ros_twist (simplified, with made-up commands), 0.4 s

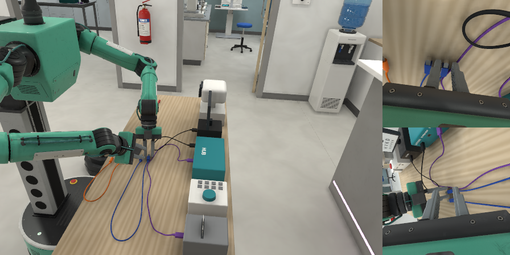R 544 -288 947, 41 65 -64, -1 -70 -71, 25. L 539 -153 841, 4 -34 -94, 99 11 0, 20. Base. Camera 775 -1107 1573, -5 85 -52, 100 8 4

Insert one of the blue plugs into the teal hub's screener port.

right_twist: {linear: {x: 0.001, y: 0.008, z: -0.003}, angular: {x: 0.00, y: 0.00, z: 0.00}}
right_gripper: {position: 0.031}
left_twist: {linear: {x: 0.001, y: 0.001, z: 0.020}, angular: {x: 0.02, y: -0.07, z: -0.15}}
left_gripper: {position: 0.000}
cmd_vel: {linear: {x: 0.000, y: 0.000}, angular: {z: 0.000}}
